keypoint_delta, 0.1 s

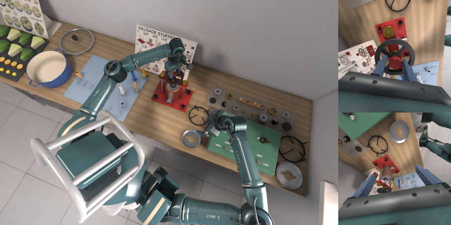R 190 755 238, -27 91 32, -62 10 -78, 110. L 44 801 543, 0 100 -1, -76 -1 -65, 41. Base. Camera 1081, 2 93 36, 100 -2 0

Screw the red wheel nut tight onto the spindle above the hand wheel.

R500500500 L500500499535500523465500480 B500500500
